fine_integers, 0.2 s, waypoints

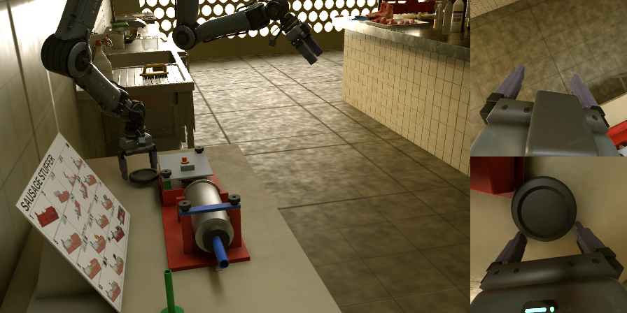R -42 -125 24, 0 0 -100, -59 -81 0, 94. L 466 275 347, 64 6 -77, -3 -99 -10, 94. Base. Camera 748 -1402 643, -31 88 -37, 95 32 -4
-4184,-12485,2359,29845,-9784,39,9400,46604,27488,34665,-28750,967,-10390,9400,0,0,0

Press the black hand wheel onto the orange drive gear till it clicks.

-3743,-12719,2359,29802,-9914,39,9400,46626,27489,34693,-28750,964,-10393,9400,1,-3,1
